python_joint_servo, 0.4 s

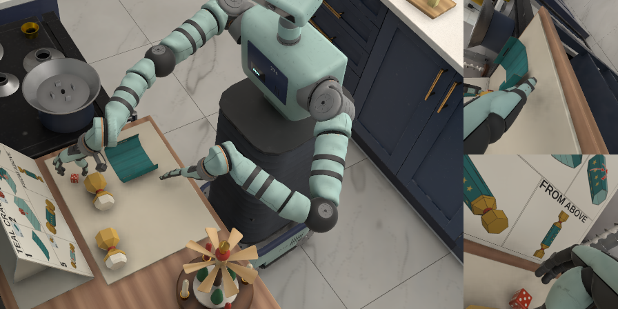R joints 98 12 -69 27 77 -93 104, 720 -83 54, 0 0 -100, 79 -62 0, 46, tips 13 10 105, 18 68 105, 4 69 105. L joints 59 58 -46 121 88 -85 23, 476 137 28, 19 22 -96, -41 90 12, 25, tips 47 -87 62, 22 -121 81, 4 -129 85. Torso joints 210. Base. Camera 1045 838 1433, -43 -42 -80, -79 60 11
right.servo_j([1.705, 0.215, -1.212, 0.466, 1.339, -1.621, 1.818])
right.gripper.move(0.046)
right.move_thumb(0.013, 0.010, 0.105)
right.move_index(0.018, 0.068, 0.105)
right.move_middle(0.004, 0.069, 0.105)
left.servo_j([1.034, 1.016, -0.795, 2.120, 1.532, -1.486, 0.406])
left.gripper.move(0.025)
left.move_thumb(0.047, -0.087, 0.062)
left.move_index(0.022, -0.121, 0.081)
left.move_middle(0.004, -0.129, 0.085)
torso.move(0.210)
base.move(0.000, 0.000, 0.000)

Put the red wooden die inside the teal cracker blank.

right.servo_j([1.611, 0.373, -1.215, 0.789, 1.292, -1.581, 2.000])
right.gripper.move(0.031)
right.move_thumb(0.013, 0.017, 0.105)
right.move_index(0.018, 0.060, 0.105)
right.move_middle(0.004, 0.060, 0.105)
left.move_thumb(0.047, -0.088, 0.062)
left.move_index(0.023, -0.121, 0.081)
left.move_middle(0.003, -0.129, 0.086)
